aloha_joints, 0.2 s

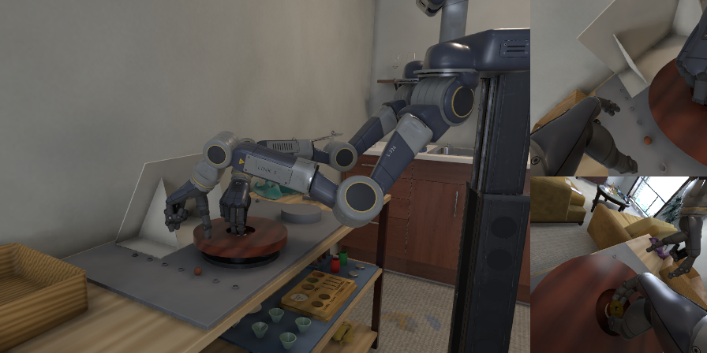R joints -23 58 0 32 35 -76 -71, 570 117 83, 0 -1 -100, 0 100 -1, 25, tips 15 26 124, 24 66 125, 7 66 125, -10 40 64, -21 39 58. L joints 37 51 -39 64 43 -71 -20, 642 300 137, 0 0 -100, -95 32 0, 92, tips 15 7 124, 24 -101 126, 6 -101 125, -10 -40 66, -22 -39 60. Torso joints 650. Base. Camera 269 1132 455, 22 -96 -20, -97 -22 1
[0.646, 0.894, -0.683, 1.114, 0.755, -1.232, -0.354, 0.96, 0.015, 0.007, 0.124, 0.024, -0.101, 0.126, 0.006, -0.101, 0.125, -0.010, -0.040, 0.066, -0.022, -0.039, 0.060, -0.402, 1.012, -0.002, 0.553, 0.602, -1.326, -1.242, 0.26, 0.015, 0.026, 0.124, 0.024, 0.066, 0.125, 0.007, 0.066, 0.125, -0.010, 0.040, 0.064, -0.021, 0.039, 0.058, 0.650, 0.000, 0.000, 0.000]

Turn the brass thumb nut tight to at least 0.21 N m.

[0.645, 0.894, -0.683, 1.113, 0.755, -1.231, -0.355, 0.97, 0.015, 0.007, 0.124, 0.024, -0.100, 0.126, 0.006, -0.101, 0.125, -0.010, -0.041, 0.066, -0.021, -0.039, 0.059, -0.436, 0.854, -0.004, 0.832, 0.463, -1.231, -0.828, 0.10, 0.016, 0.039, 0.121, 0.023, 0.059, 0.124, 0.006, 0.060, 0.123, -0.010, 0.040, 0.061, -0.021, 0.039, 0.057, 0.650, 0.000, 0.000, 0.000]
